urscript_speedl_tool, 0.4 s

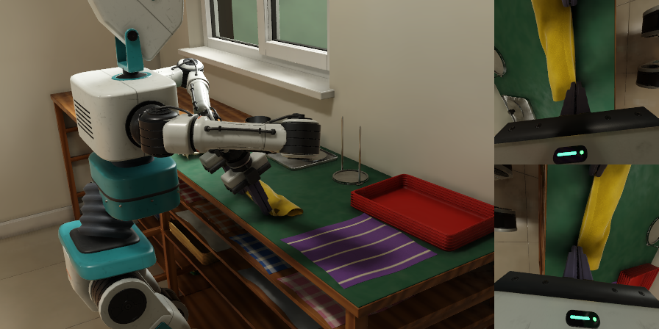R 18 685 1445, 36 91 20, 80 -42 44, 2. L -53 686 1601, 36 91 20, -80 41 -44, 2. Base. Camera 702, -2 35 94, 100 5 0

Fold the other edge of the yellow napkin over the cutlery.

speedl(in_tool([0.002, 0.003, -0.022, 0.00, 0.00, 0.00]), a=5) # right
rq_move(220) # right
speedl(in_tool([-0.001, -0.002, -0.021, 0.01, -0.01, 0.01]), a=5) # left
rq_move(220) # left
set_base([0.000, 0.000, 0.000])
